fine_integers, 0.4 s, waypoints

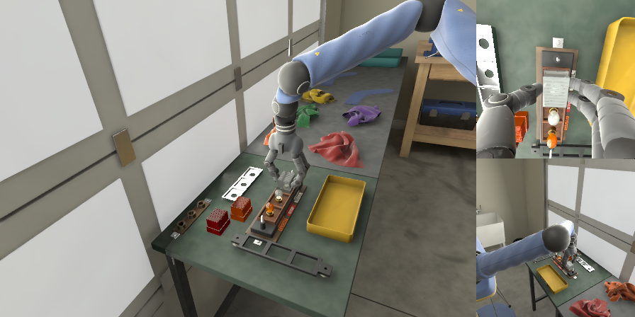R 754 -229 879, -1 0 -100, -99 -11 1, 42, tips 0 -33 177, 15 31 178, -15 32 178. Base. Camera 373 521 1465, 52 -68 -51, -82 -57 -9
75364,-22885,87944,23355,-20870,-144,4236,0,-3346,17672,1517,3103,17850,-1517,3177,17821,0,0,0

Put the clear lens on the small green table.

75342,-22878,88522,23357,-20870,-139,2365,0,-2081,17365,1517,2076,17588,-1517,2230,17611,7,9,-1
